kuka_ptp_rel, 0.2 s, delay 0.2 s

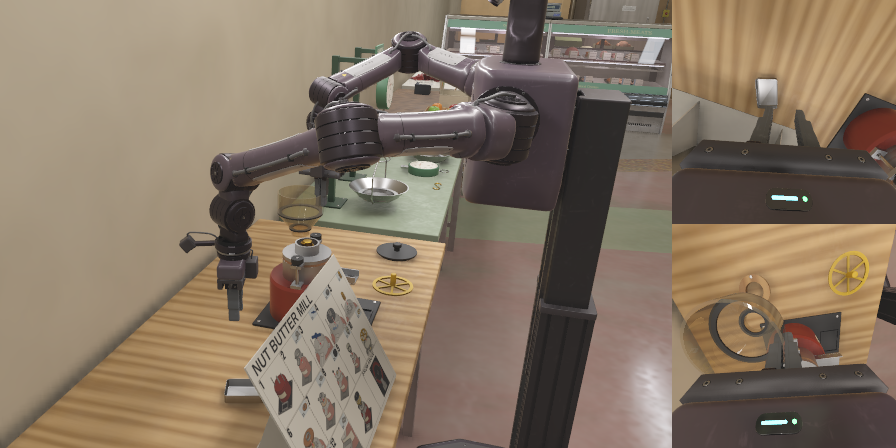R joints 106 32 -117 95 -71 12 66, 506 -158 248, -1 0 -100, -100 7 1, 2. L joints 95 45 -119 79 -66 9 -41, 542 318 173, 0 0 -100, 25 -97 0, 30. Torso joints 818. Base. Camera 98 1282 780, 23 -90 -37, -97 -26 3

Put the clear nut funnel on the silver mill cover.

R: PTP_REL {A1 4.70, A2 -5.50, A3 0.58, A4 2.76, A5 1.23, A6 4.43, A7 -2.96}
R: GRIP(0.4)
L: PTP_REL {A1 -0.08, A2 -0.07, A3 -0.02, A4 -0.13, A5 0.06, A6 0.03, A7 -0.04}
